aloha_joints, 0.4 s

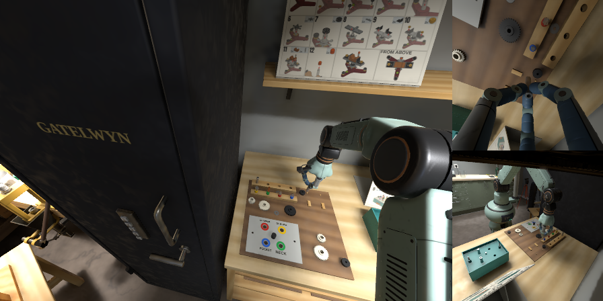R joints 4 38 81 1 55 0, 577 -41 980, 0 0 -100, 100 -8 0, 6, tips 0 -9 146, 10 6 146, -10 6 147. Torso joints 305. Base. Camera 53 226 1567, 74 15 -65, 20 -98 0
[0.071, 0.667, 1.412, 0.009, 0.963, 0.006, 0.04, 0.000, -0.009, 0.146, 0.010, 0.006, 0.146, -0.010, 0.006, 0.147, 0.305, 0.000, 0.000, 0.000]

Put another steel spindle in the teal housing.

[0.235, 0.635, 1.448, 0.021, 0.964, -0.170, 0.00, 0.000, 0.003, 0.139, -0.006, -0.003, 0.136, 0.006, -0.004, 0.136, 0.305, 0.000, 0.000, 0.000]
